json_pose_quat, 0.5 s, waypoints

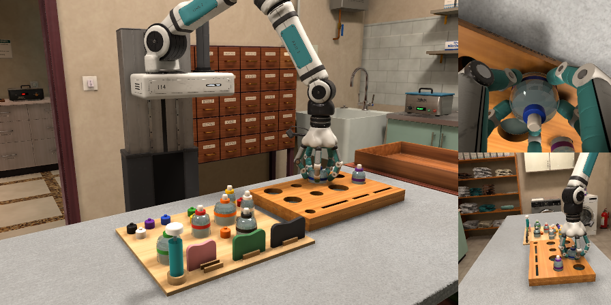R 489 336 55, 0 0 -100, 41 91 0, 58, tips 0 -37 146, 35 -11 146, 22 30 146, -22 30 147, -35 -12 146. Base. Camera 1358 -375 382, -88 42 -23, 43 90 -1
{"arm": {"position": [0.489, 0.336, 0.055], "rotation": [0.000, -0.209, -0.978, 0.001], "gripper": 0.058, "thumb": [0.000, -0.037, 0.146], "index": [0.035, -0.011, 0.146], "middle": [0.022, 0.030, 0.146], "ring": [-0.022, 0.030, 0.147], "little": [-0.035, -0.012, 0.146]}, "base": [0.000, 0.000, 0.000]}

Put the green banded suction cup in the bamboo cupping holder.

{"arm": {"position": [0.489, 0.336, 0.054], "rotation": [-0.002, -0.206, -0.979, -0.001], "gripper": 0.069, "thumb": [0.000, -0.042, 0.146], "index": [0.040, -0.013, 0.146], "middle": [0.025, 0.034, 0.146], "ring": [-0.026, 0.035, 0.147], "little": [-0.040, -0.013, 0.147]}, "base": [-0.001, 0.000, 0.000]}
